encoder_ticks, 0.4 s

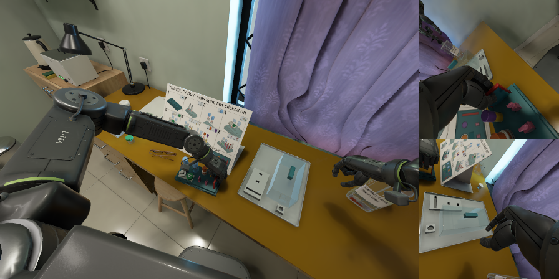R joints 113 91 -118 130 78 -51 14, 419 -302 964, 0 0 -100, 88 48 0, 9, tips 12 24 104, 13 54 105, 6 37 63, -8 33 55, -18 33 50. L joints 89 39 -122 108 110 -29 -51, 404 59 819, 2 -2 -100, 16 99 -1, 2, tips 13 -30 104, 20 -45 105, 5 -45 104, -9 -36 47, -18 -33 44. Torso joints 703. Base. Head 14 49. Camera 129 18 1371, 64 16 -75, 25 -97 0
3339,3086,709,3527,2940,1471,2202,9,12,24,104,13,54,105,6,37,63,-8,33,55,-18,33,50,3066,2495,665,3282,3305,1720,1463,2,13,-30,104,20,-45,105,5,-45,104,-9,-36,47,-18,-33,44,703,0,0,2048,2212,2601

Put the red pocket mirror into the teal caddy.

3339,3086,709,3527,2940,1470,2202,51,12,-3,105,16,81,106,3,60,98,-8,33,55,-18,33,49,3065,2495,665,3282,3305,1721,1463,0,15,-44,98,19,-39,102,5,-37,101,-9,-36,46,-17,-34,45,703,0,0,2048,2210,2601
